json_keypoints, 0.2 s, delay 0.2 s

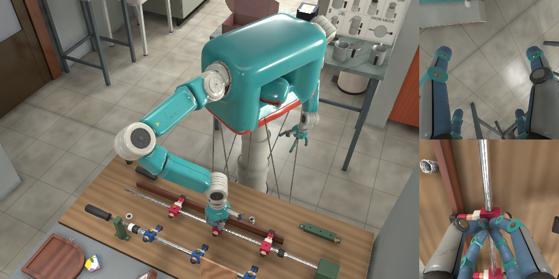R 259 -404 897, -2 5 -100, -37 -93 -4, 6, tips 0 -10 122, 10 0 123, 0 10 122, -10 0 123. L -69 358 588, -33 0 -94, -75 -61 27, 126, tips 0 73 123, 73 0 123, 0 -73 123, -73 0 123. Base. Camera 841 -854 2032, -58 42 -70, 60 80 -1
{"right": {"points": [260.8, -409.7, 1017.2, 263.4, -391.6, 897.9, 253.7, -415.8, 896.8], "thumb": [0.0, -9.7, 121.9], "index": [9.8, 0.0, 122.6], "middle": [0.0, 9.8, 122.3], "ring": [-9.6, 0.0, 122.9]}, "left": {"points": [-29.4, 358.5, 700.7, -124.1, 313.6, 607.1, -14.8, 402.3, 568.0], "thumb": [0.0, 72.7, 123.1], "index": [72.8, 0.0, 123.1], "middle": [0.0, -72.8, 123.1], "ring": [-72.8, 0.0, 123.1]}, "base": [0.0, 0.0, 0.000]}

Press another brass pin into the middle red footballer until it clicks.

{"right": {"points": [259.9, -410.3, 1010.9, 261.5, -395.0, 891.5, 254.0, -413.5, 890.7], "thumb": [0.0, 1.3, 115.2], "index": [-9.7, 0.0, 110.3], "middle": [0.0, -8.6, 111.1], "ring": [10.2, 0.0, 110.7]}, "left": {"points": [-29.4, 358.4, 700.8, -124.1, 313.5, 607.1, -14.7, 402.2, 568.1]}}
